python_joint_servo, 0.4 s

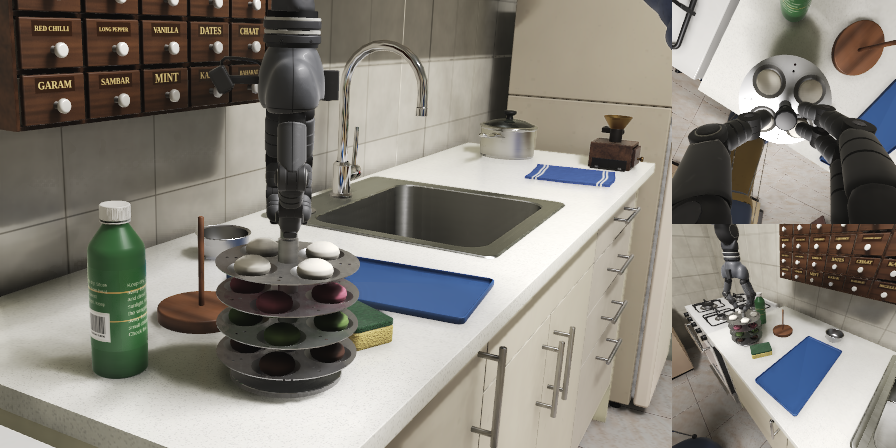R joints -38 143 49 125 -63 30 -110, 617 -212 1104, -1 0 -100, 17 -99 0, 33, tips 0 -29 176, 15 27 178, -15 27 178. Torso joints 642. Camera 501 608 1307, 7 -96 -25, -100 -9 4
arm.servo_j([-0.656, 2.498, 0.855, 2.175, -1.106, 0.522, -1.917])
arm.gripper.move(0.033)
arm.move_thumb(0.000, -0.029, 0.176)
arm.move_index(0.015, 0.027, 0.178)
arm.move_middle(-0.015, 0.027, 0.178)
torso.move(0.642)

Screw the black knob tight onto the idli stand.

arm.servo_j([-0.621, 2.511, 0.809, 2.182, -1.059, 0.531, -2.709])
arm.gripper.move(0.034)
arm.move_thumb(0.000, -0.028, 0.176)
